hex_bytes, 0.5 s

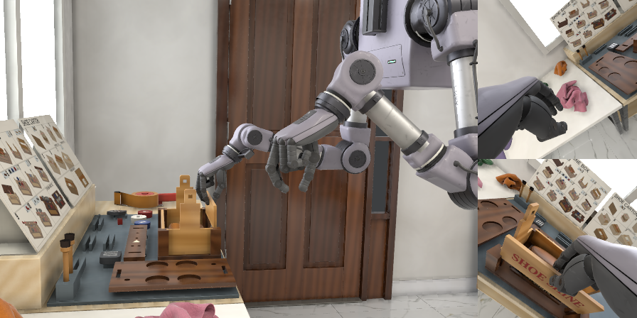R -79 292 1415, -4 100 -2, -97 -5 -22, 1, tips 15 38 124, 21 54 126, 5 54 125, -12 43 55, -28 40 51. L 100 144 857, 0 100 0, 99 0 16, 21, tips 15 -29 124, 22 -65 125, 5 -65 125, -11 -40 66, -27 -38 59. Base. Camera 438, 0 12 99, 100 -2 0

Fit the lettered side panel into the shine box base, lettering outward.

7F57E5A90800800800FFF800800800800800800800800800800800800800800800800800800800800800C84800800800800800800800800800800800800800800800800800800
